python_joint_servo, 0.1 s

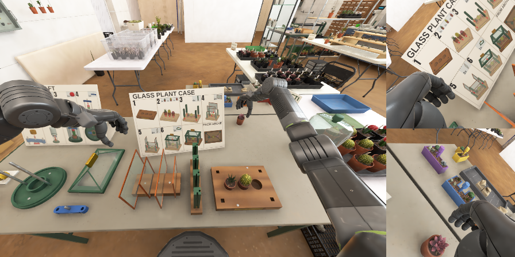R joints 73 24 -33 44 52 -69 -19, 709 -295 95, 0 -1 -100, 93 36 0, 70, tips 15 4 125, 21 89 125, 4 89 125, -12 90 122, -28 91 108. L joints 92 75 -72 127 79 -73 35, 419 262 202, 0 0 -100, -94 33 0, 48, tips 15 -15 124, 21 -78 126, 4 -78 126, -12 -78 122, -28 -81 109. Torso joints 263. Base. Head -1 40. Camera 110 0 537, 72 -1 -69, -1 -100 0
right.servo_j([1.273, 0.423, -0.578, 0.765, 0.907, -1.209, -0.325])
right.gripper.move(0.070)
right.move_thumb(0.015, 0.004, 0.125)
right.move_index(0.021, 0.089, 0.125)
right.move_middle(0.004, 0.089, 0.125)
right.move_ring(-0.012, 0.090, 0.122)
right.move_little(-0.028, 0.091, 0.108)
left.servo_j([1.603, 1.305, -1.250, 2.220, 1.378, -1.268, 0.606])
left.gripper.move(0.048)
left.move_thumb(0.015, -0.015, 0.124)
left.move_index(0.021, -0.078, 0.126)
left.move_middle(0.004, -0.078, 0.126)
left.move_ring(-0.012, -0.078, 0.122)
left.move_little(-0.028, -0.081, 0.109)
torso.move(0.263)
base.move(0.000, 0.000, 0.000)
head.move(-0.012, 0.700)

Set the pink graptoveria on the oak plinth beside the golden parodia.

right.servo_j([1.264, 0.421, -0.577, 0.758, 0.907, -1.196, -0.332])
right.gripper.move(0.063)
right.move_thumb(0.015, 0.009, 0.125)
right.move_index(0.021, 0.083, 0.125)
right.move_middle(0.004, 0.083, 0.125)
right.move_ring(-0.012, 0.085, 0.122)
right.move_little(-0.028, 0.083, 0.109)
left.move_index(0.021, -0.077, 0.126)
head.move(-0.013, 0.700)
